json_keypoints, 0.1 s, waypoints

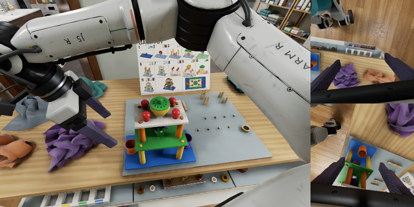R 425 -10 197, -1 -37 -93, 100 -3 1, 100. L 330 329 355, 0 0 -100, 0 100 0, 128. Base. Head -24 43. Camera 146 -34 519, 67 -30 -68, -41 -91 0
{"right": {"points": [426.0, 34.6, 308.5, 365.3, -8.1, 196.7, 485.3, -11.9, 197.5]}, "left": {"points": [329.8, 329.1, 474.6, 329.8, 403.1, 354.6, 329.9, 255.1, 354.6]}, "base": [0.0, 0.0, 0.000], "head": [-0.421, 0.750]}

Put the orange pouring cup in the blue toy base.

{"done": true}
